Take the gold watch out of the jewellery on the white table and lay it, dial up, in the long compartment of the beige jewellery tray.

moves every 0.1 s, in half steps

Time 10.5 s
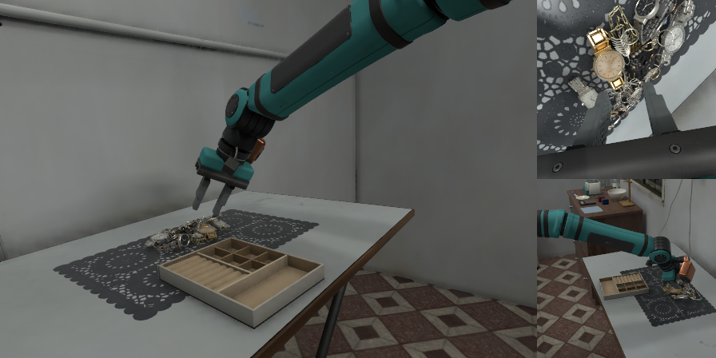C510 R467544425451586514417459463037

R492514499
R488520502
R490518502
R492514503
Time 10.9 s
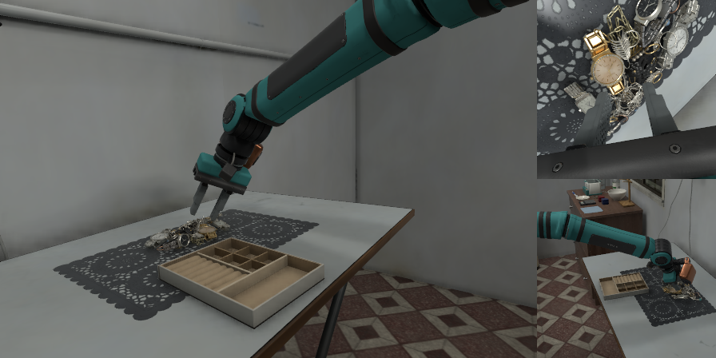C510 R465548425451586514417459463037

R494510500
R496506500
R498502499
R500500500
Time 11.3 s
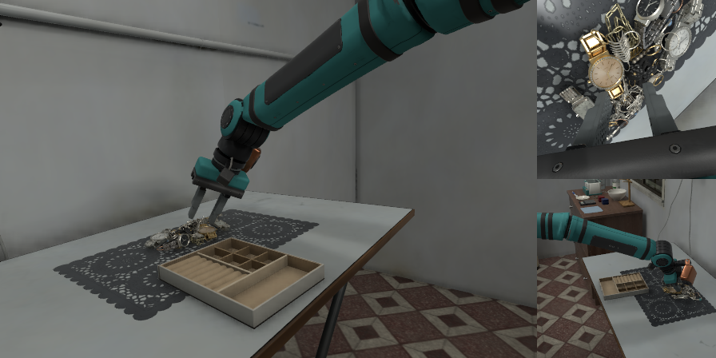C510 R464549425451586514417459463037

R501498498500500500487
hold
hold
hold
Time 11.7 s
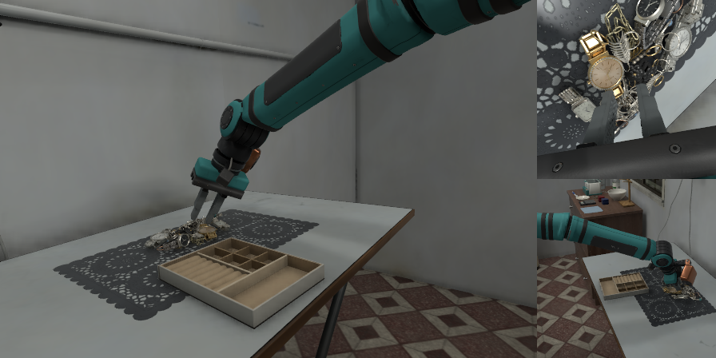C510 R464550425451586514417459463024

R503496499502500501486
hold
hold
R501496498500500500500
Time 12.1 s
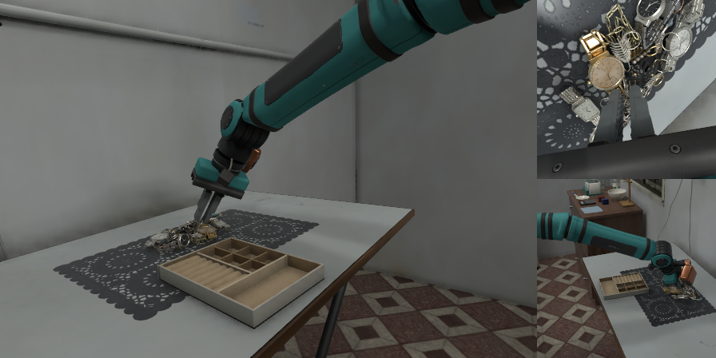C510 R464550425451586514417459463009

R501496498500500500491
hold
R503494499
R503484499
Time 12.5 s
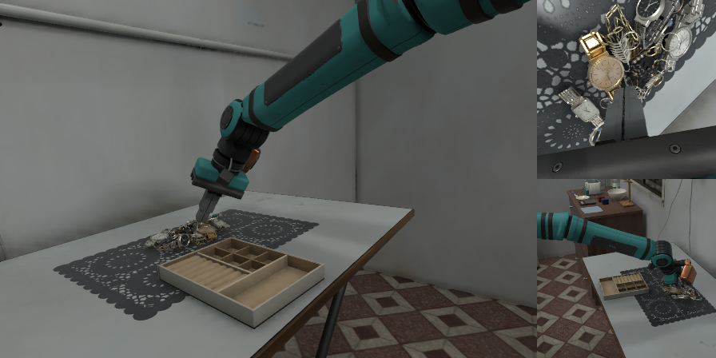C510 R464550425451586514417459463000

R506472500500498500500
R518470508506492502500
R532474516512482507500
R547486522518476510500
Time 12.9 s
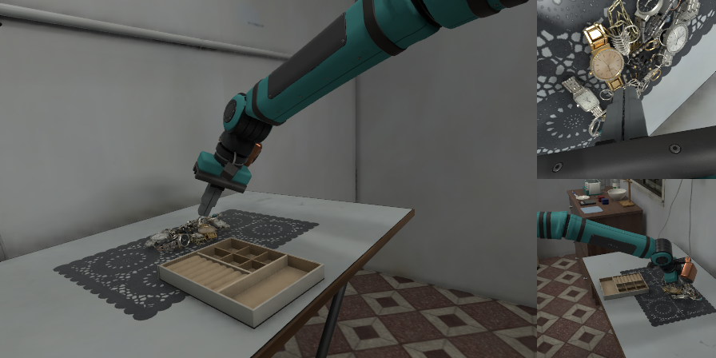C510 R466546426450585515419459459000

R549496523519472512500
R539510516514480508500
R524524510507488505500
R507522503
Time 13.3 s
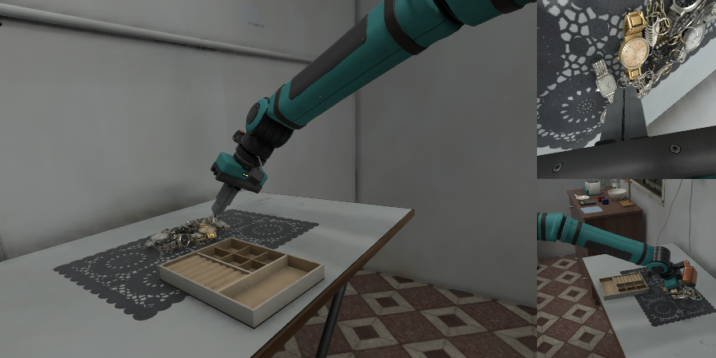C510 R472547430444581515427459446000

R503516499
R501506498
R501500498500500500512
hold
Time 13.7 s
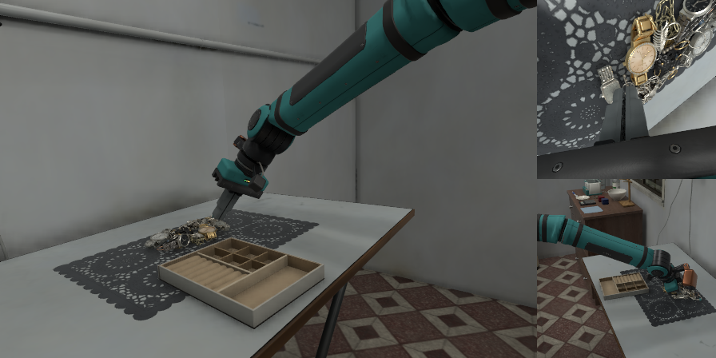C510 R472550430444581514427459445012

hold
R501496498
R501496498502500501514
hold
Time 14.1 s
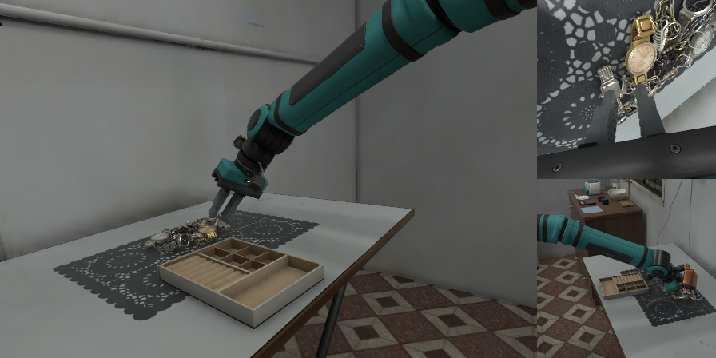C510 R472550430444581514427459445027

hold
R505490498
R510484496500500500506
R513474490
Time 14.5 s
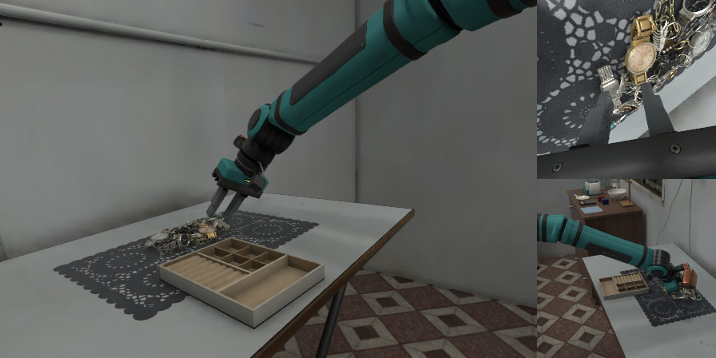C510 R473549430443581515427459445032

R513470484502502496503
R508476482505506489500
R502484479510510480503
R495494476513512473500
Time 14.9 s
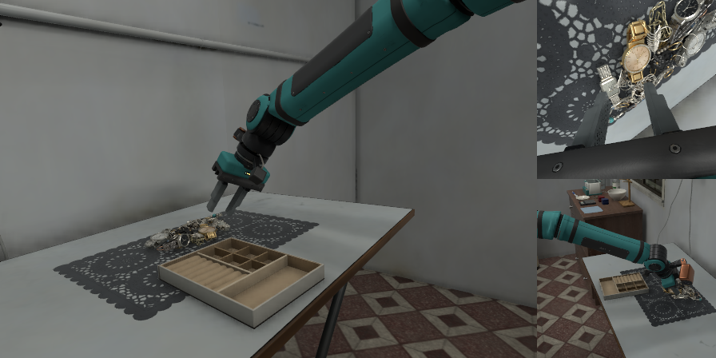C510 R474546427448583518424464446038

R488498471515514469503
R485498468518514468500
R483498467518514468503
R484496470517514470500
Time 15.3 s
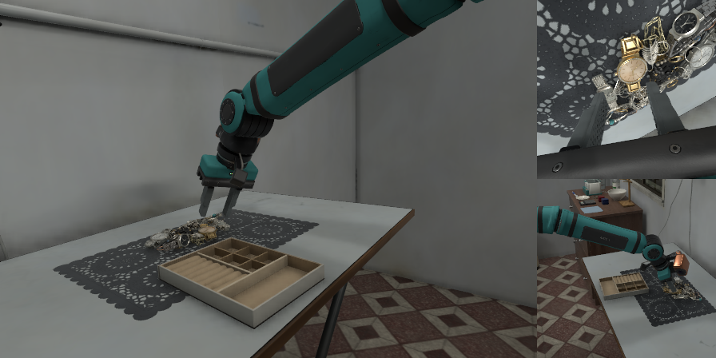C510 R472546423463589528416480449044

R487496475515514474500
R490494478511510479500
R494496482509508484500
R498496490
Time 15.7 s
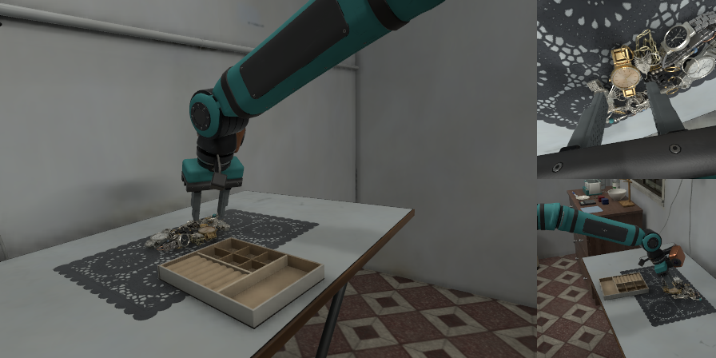C510 R470546419479590538411498455044

R500498496502502494500
hold
hold
hold
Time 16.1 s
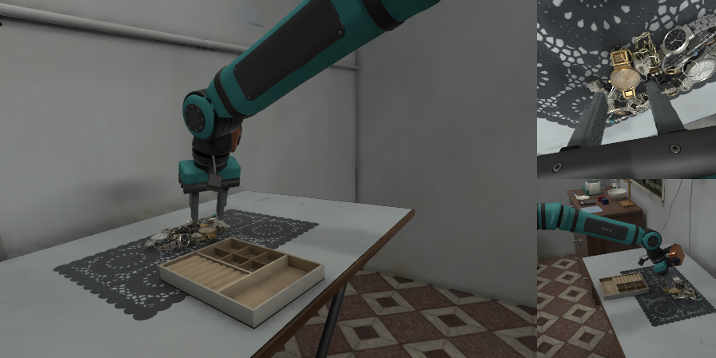C510 R469546418482590539410501456044

hold
R499508502500502500500
R497520507500504500500
R495528511501506498500
R495528513503506499500
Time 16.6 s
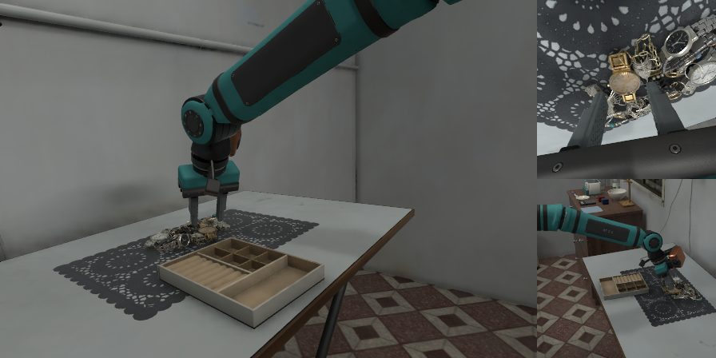C510 R469549419483590539410501457044

R496522509
R497518507
R500514506
R500510504
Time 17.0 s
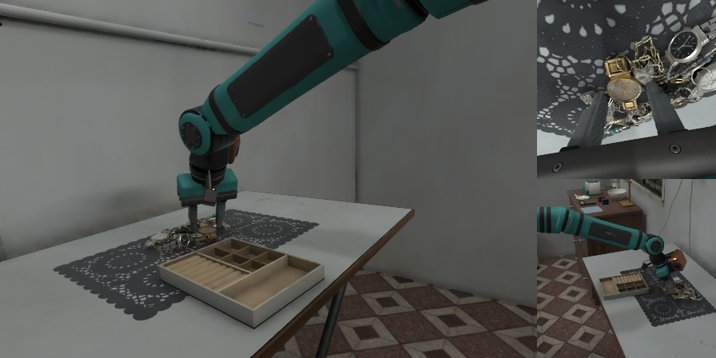C510 R468553421483590540409502459044

R501504503
hold
R500498500500500500484
hold
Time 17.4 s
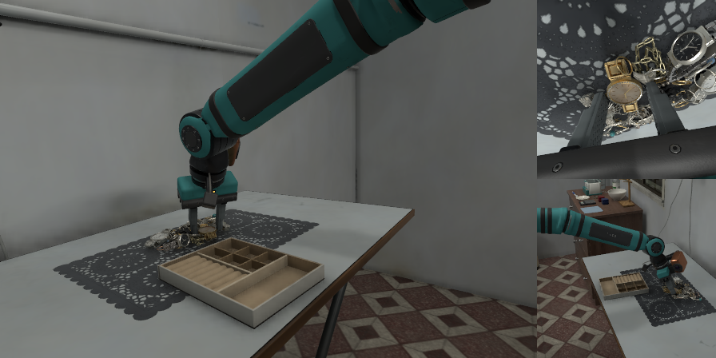C510 R468554422483590540409502459044

hold
hold
R503496499
R503494499499496502500
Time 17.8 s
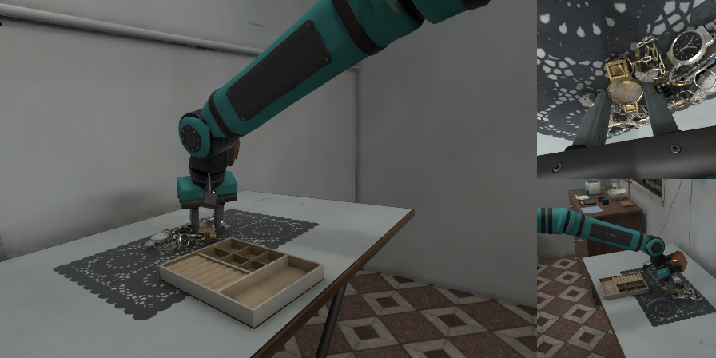C510 R468554422484590540409502459038

R503490499499494502500
R501484498500490500500
R501476498500488500500
R501466498500486500500
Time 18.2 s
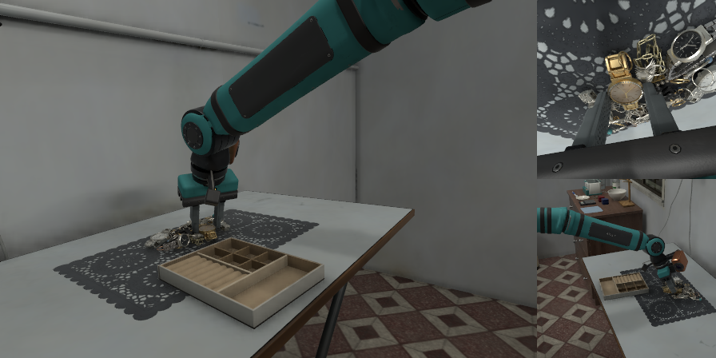C510 R468553422482590539411501455038

R503458499500488500500
R503448499
R503440499
R503430499
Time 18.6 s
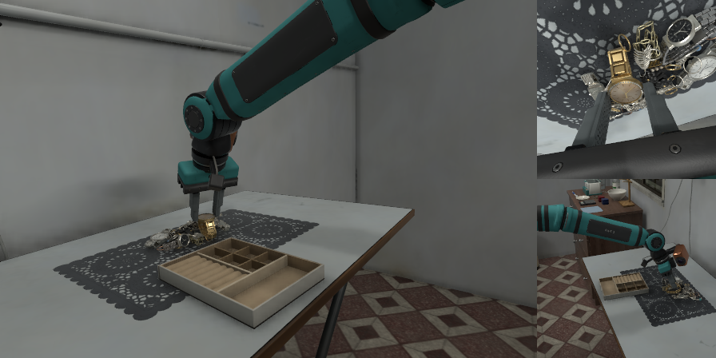C510 R468547422480590538413502450038

R503426499
R503430499
R503442499
R502462501
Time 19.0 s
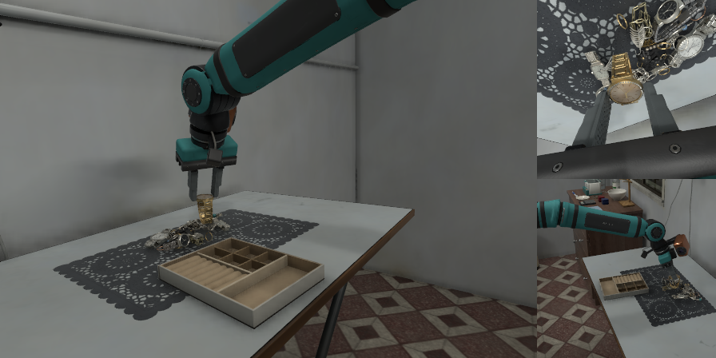C510 R468536422480590538414502450038

R503480499
hold
hold
hold
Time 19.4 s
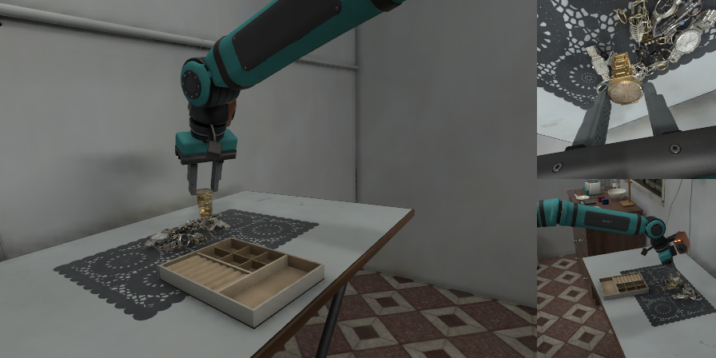C510 R468533422480590538414502450038

hold
hold
R506494492499504502500
R512494481499510502500
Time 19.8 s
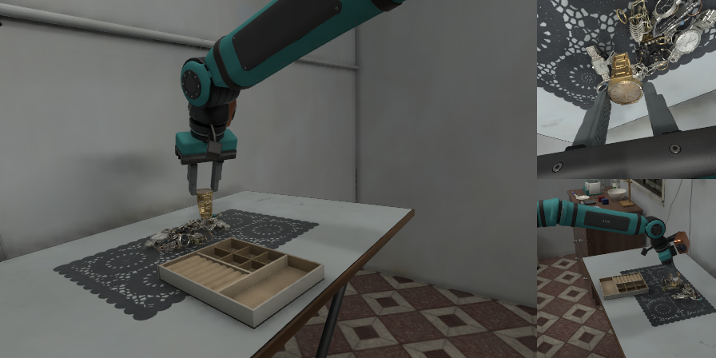C510 R468533421480590538413501450038

R520492467499518502500
R527492455500524500500
R533490442500532500500
R539490432498536499500
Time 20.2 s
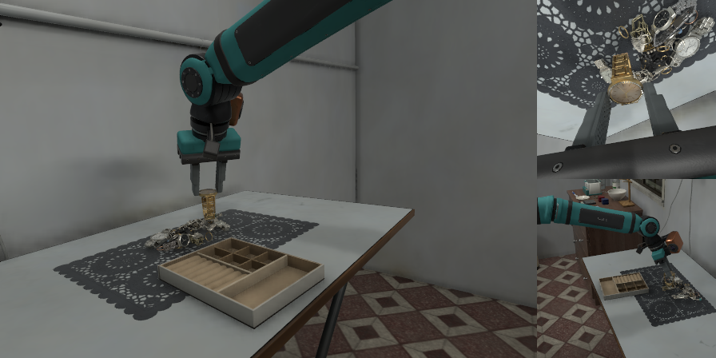C510 R471532415484590540408501461038

R543490427498540499500
R545490423498542499500
R546492422498544499500
R546492422497544501500
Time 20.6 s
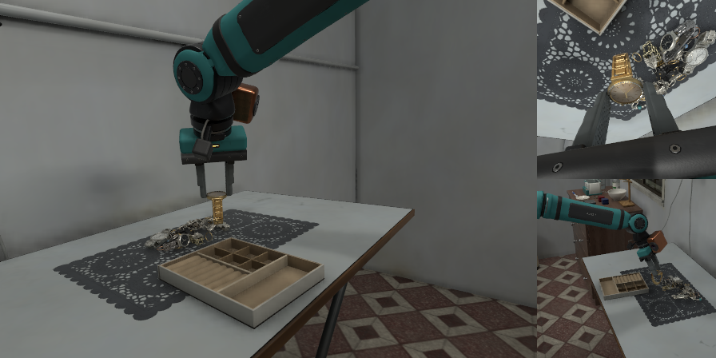C510 R478531403493591542401500484038

R546494422496544500500
R546496422496544500500
R546498422496544498500
R546498422498544499500
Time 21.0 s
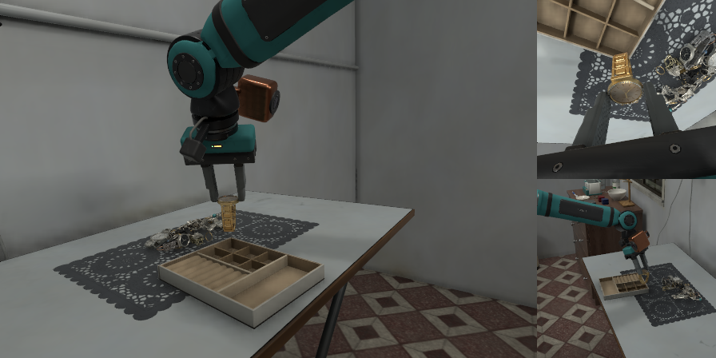C510 R486531391503591541400499509038

R545498419497544501500
R545498419497544501500
R545500419496544500500
R545502419496542498500
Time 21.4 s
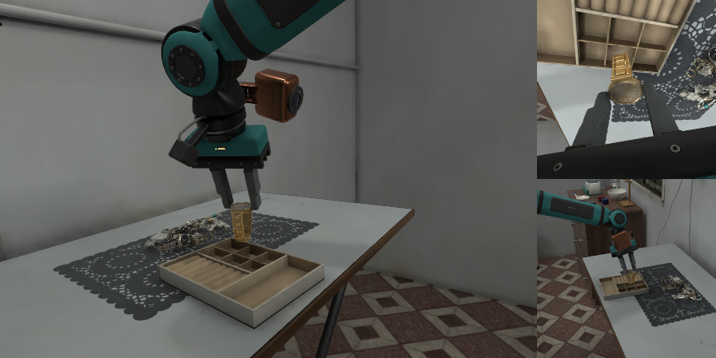C510 R492531379511591539405499531038

R544502421496542498500
R543504423496542500500
R539502427497540501500
R535504437497534501500
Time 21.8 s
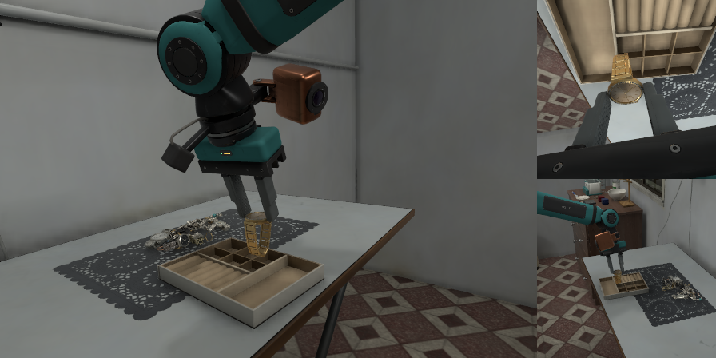C510 R500532365521592533416499555038

R528502449498526499500
R521500461498520499500
R513500475498512499500
hold
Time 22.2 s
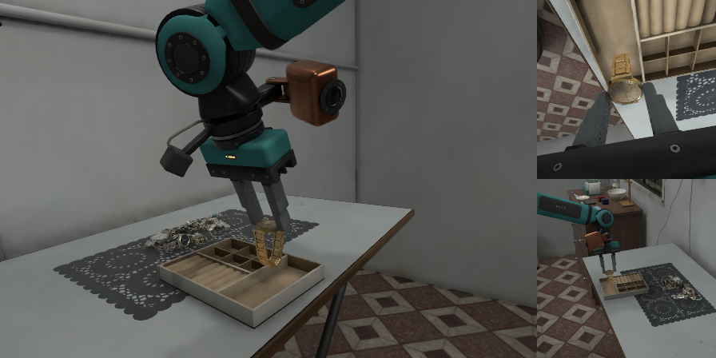C510 R503533358525592530424499565038

R504498495
hold
hold
R502510496
R502526494499500502500
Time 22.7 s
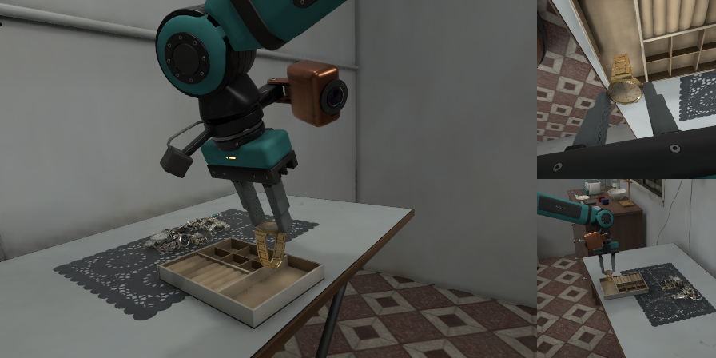C510 R504533358525592529425500566038

R503546493
R503560493497502501500
R502566494
R502564496
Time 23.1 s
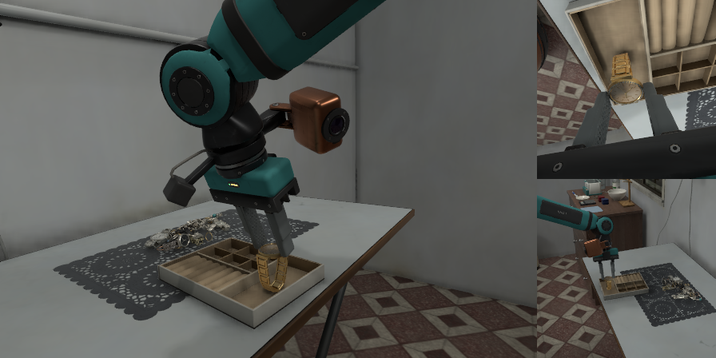C510 R504541357525593528425500566038

R502552496
R503542497
R503532499
R503524499
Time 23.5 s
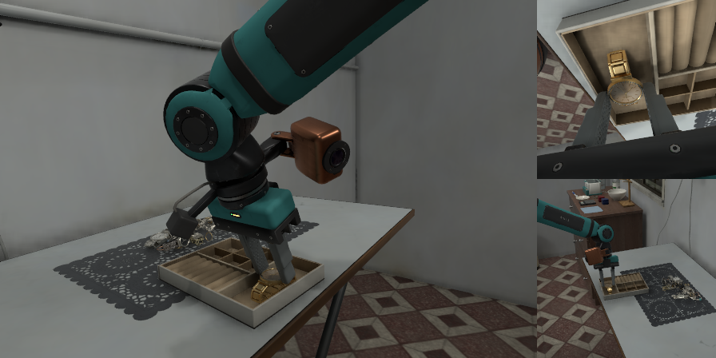C510 R504551357525593527425500567038

R503514499
hold
hold
R501498498
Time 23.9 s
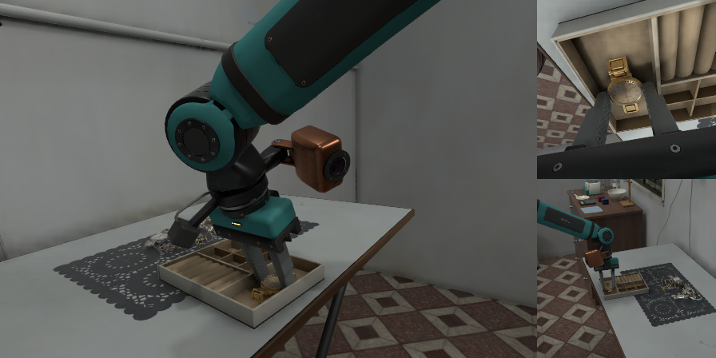C510 R504553357525593528425500567038

hold
hold
hold
hold
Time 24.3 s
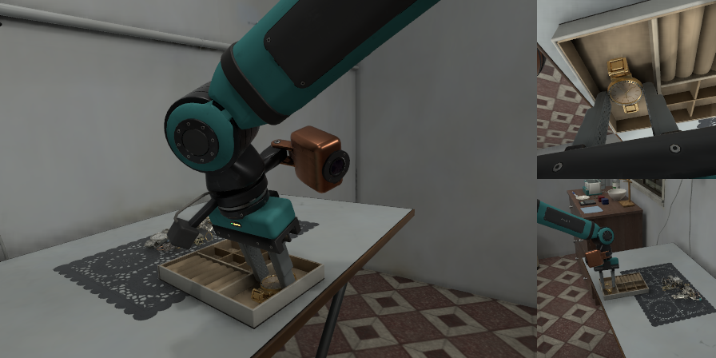C510 R504553357525593527425500567038

hold
R503498499500500500510
R503498499500500500504
R501494498
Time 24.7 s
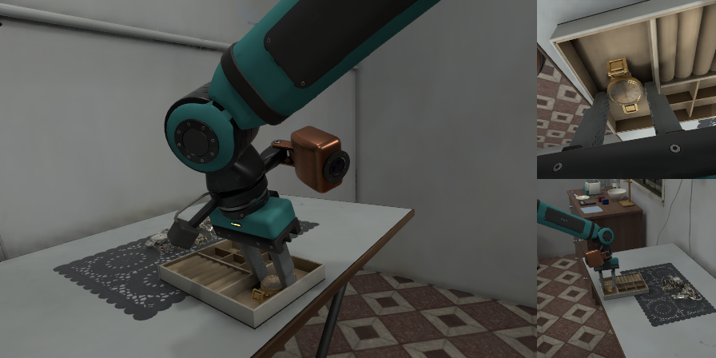C510 R504553357525593527425501567042

R498482495501500503500
R493466491
R489448485502498501500
R484432480502498501522
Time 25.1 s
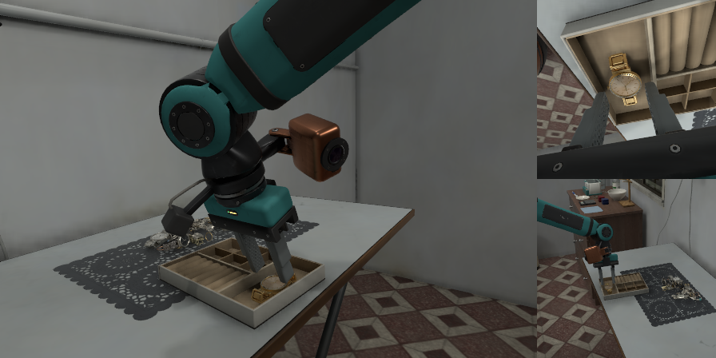C510 R502548355524593528425500566042

R480414476
R477398471500500500537
R476390468
R476392470500500500509
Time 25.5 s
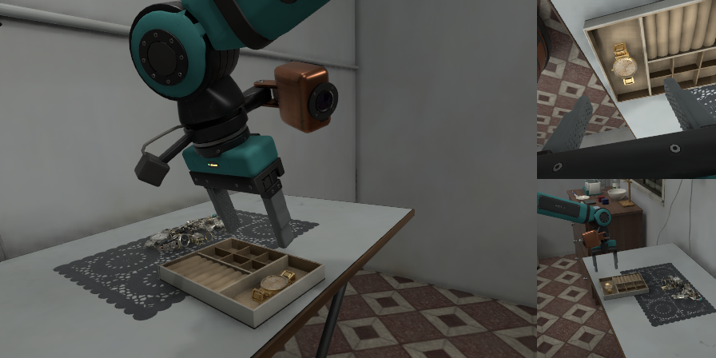C510 R498532351524593528425499566089

R480408476
R484426480
R493454486
hold
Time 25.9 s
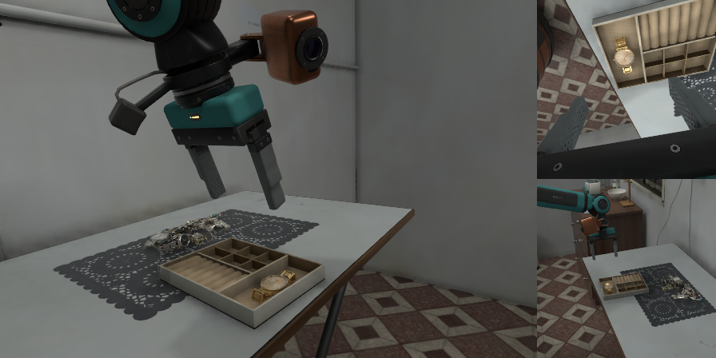C510 R496521348524593529425499566090

hold
R501496498
hold
hold
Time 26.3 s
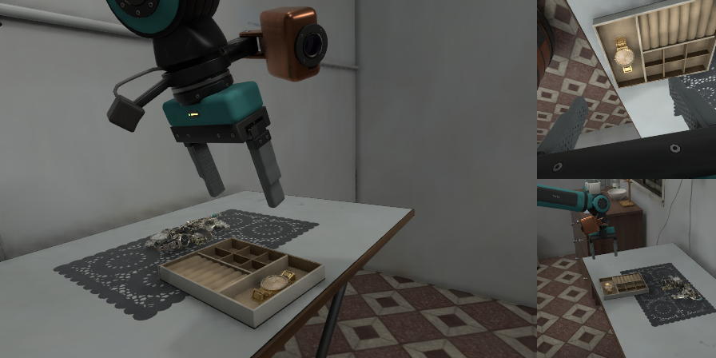C510 R496521348524593528425499566090

hold
hold
hold
hold
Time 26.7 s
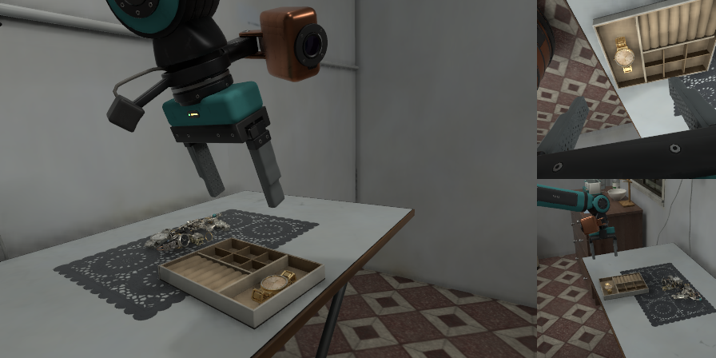C510 R496521348524593528425499566090

done
